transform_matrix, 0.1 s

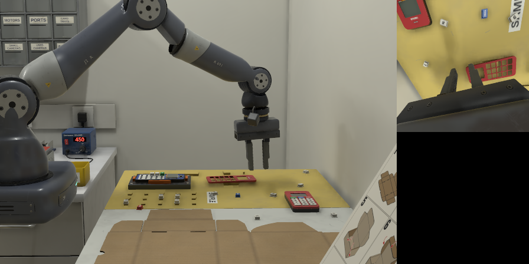R 631 205 57, 6 2 -100, -99 -11 -6, 28. Base. Camera 467 -1240 393, 1 99 -17, 100 -1 -1
matrix: 0.111 -0.992 0.056 0.631 -0.994 -0.110 0.016 0.205 -0.010 -0.058 -0.998 0.057; gripper: 0.028
base: 0.000 0.000 0.000

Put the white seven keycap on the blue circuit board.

matrix: 0.468 -0.881 0.074 0.690 -0.884 -0.467 0.023 0.198 0.015 -0.076 -0.997 0.056
